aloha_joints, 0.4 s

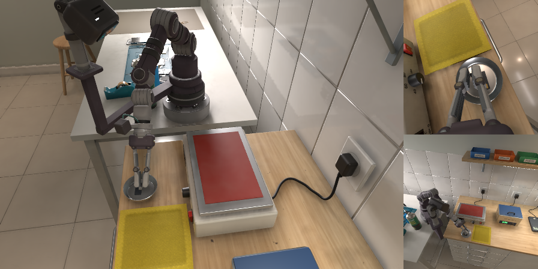R joints 64 48 -10 89 -17 1 172, 183 -383 51, 40 -54 -74, -81 -59 0, 5. Camera 528 -617 526, -45 61 -65, 80 60 0
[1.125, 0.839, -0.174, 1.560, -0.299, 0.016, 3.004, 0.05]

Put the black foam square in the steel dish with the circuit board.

[1.125, 0.874, -0.170, 1.557, -0.294, -0.016, 3.000, 0.02]
